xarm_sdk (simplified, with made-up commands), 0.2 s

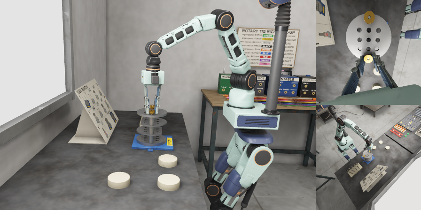R 510 221 1042, 0 1 -100, -96 -28 0, 28. Base. Camera 476 1469 1360, 1 -97 -23, -100 -1 4
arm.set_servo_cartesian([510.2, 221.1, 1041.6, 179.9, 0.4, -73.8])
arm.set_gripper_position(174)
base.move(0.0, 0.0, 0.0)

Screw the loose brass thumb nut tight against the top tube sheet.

arm.set_servo_cartesian([510.0, 221.1, 1042.7, 179.9, -0.1, -100.3])
arm.set_gripper_position(0)
base.move(0.1, 0.2, 0.0)
